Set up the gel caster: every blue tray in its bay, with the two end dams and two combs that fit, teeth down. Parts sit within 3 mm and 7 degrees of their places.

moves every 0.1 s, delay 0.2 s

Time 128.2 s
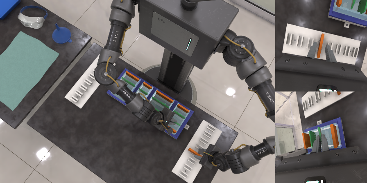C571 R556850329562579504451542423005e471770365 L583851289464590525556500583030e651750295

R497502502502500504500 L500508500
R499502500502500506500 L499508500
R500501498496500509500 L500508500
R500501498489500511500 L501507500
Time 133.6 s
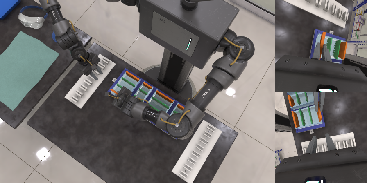C571 R455829386536590476444500417030e403738451 L479846368474583549555472578009e548766307

L501503500
L502506500500500499500
L501506500
L501503500
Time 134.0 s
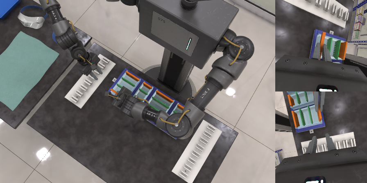C571 R455829386536590476444500417030e403738451 L479847368474583549555472578009e548767307

L502501499
L504501498499499500500
R500499500 L502501498498499497500
L500502499496500495500
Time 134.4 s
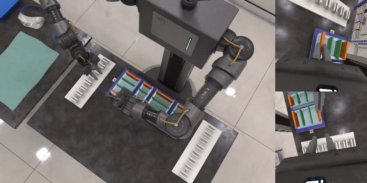C571 R454829386536590476444500417030e403738451 L479848368474584548555472579009e549767307

L499502498
L498502497497500499500
L499502499493500504500
R501500499 L500505501487500508500
